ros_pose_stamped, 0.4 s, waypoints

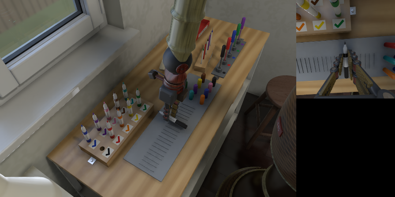R 550 -47 48, 9 -3 -100, -37 -93 0, 14. Camera 463 476 755, 19 -63 -76, -97 -23 -6
pose: {position: {x: 0.5500, y: -0.0469, z: 0.0478}, orientation: {x: 0.981, y: -0.190, z: 0.047, w: 0.008}}
gripper: {position: 0.0143}

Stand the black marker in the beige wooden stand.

pose: {position: {x: 0.5805, y: -0.0045, z: 0.0986}, orientation: {x: 0.935, y: -0.241, z: 0.252, w: 0.070}}
gripper: {position: 0.0003}
